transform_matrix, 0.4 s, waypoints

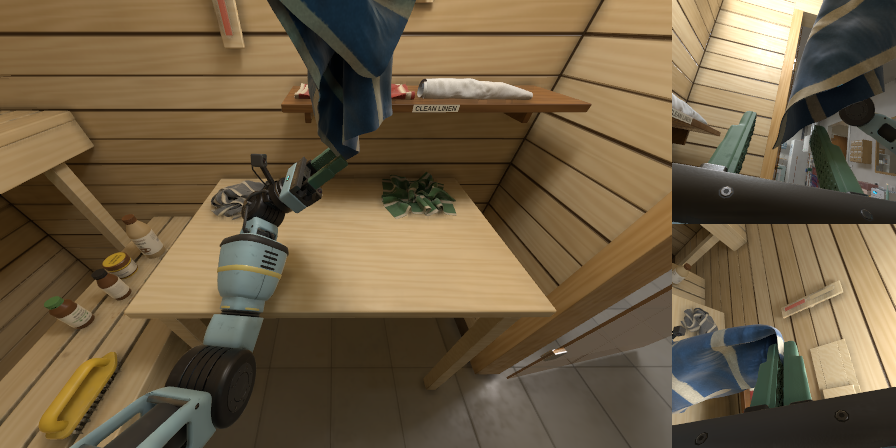R 512 -46 1464, 68 67 -30, 40 0 91, 3. L 599 -6 1085, 0 -78 62, -100 0 0, 53. Base. Head 0 42. Camera 216 0 1263, 74 0 -67, 0 -100 0
right matrix: -0.614 0.404 0.678 0.512 0.740 -0.002 0.672 -0.046 0.273 0.915 -0.298 1.464; gripper: 0.003
left matrix: 0.000 -1.000 -0.003 0.599 0.620 0.002 -0.784 -0.006 0.784 -0.002 0.620 1.085; gripper: 0.053
base: 0.000 0.000 0.000
head: -0.002 0.732

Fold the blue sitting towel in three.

right matrix: -0.615 0.403 0.678 0.512 0.740 -0.002 0.673 -0.046 0.272 0.915 -0.296 1.464; gripper: 0.000
left matrix: -0.001 -1.000 -0.002 0.598 0.620 0.001 -0.785 -0.012 0.785 -0.002 0.620 1.089
head: -0.004 0.732
